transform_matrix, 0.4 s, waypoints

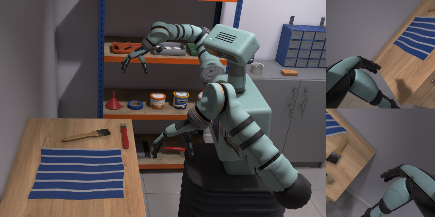R 405 -317 221, -1 0 -100, 100 0 -1, 81, tips 13 -10 103, 18 89 104, 3 90 105. L 299 405 271, -1 0 -100, -100 0 1, 81, tips 13 10 103, 18 -89 104, 3 -89 105. Base. Camera 426 1294 850, -9 -89 -45, -99 6 8
right matrix: 0.000 1.000 -0.008 0.405 1.000 0.000 -0.004 -0.317 -0.004 -0.008 -1.000 0.221; gripper: 0.081; thumb: 0.013 -0.010 0.103; index: 0.018 0.089 0.104; middle: 0.003 0.090 0.105
left matrix: 0.000 -1.000 -0.006 0.299 -1.000 0.000 -0.005 0.405 0.005 0.006 -1.000 0.271; gripper: 0.081; thumb: 0.013 0.010 0.103; index: 0.018 -0.089 0.104; middle: 0.003 -0.089 0.105
base: 0.000 0.000 0.000

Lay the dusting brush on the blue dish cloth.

right matrix: 0.000 1.000 -0.003 0.401 1.000 0.000 -0.001 -0.320 -0.001 -0.003 -1.000 0.222
left matrix: 0.000 -1.000 -0.003 0.293 -1.000 0.000 -0.001 0.401 0.001 0.003 -1.000 0.274
base: 0.017 0.029 0.067
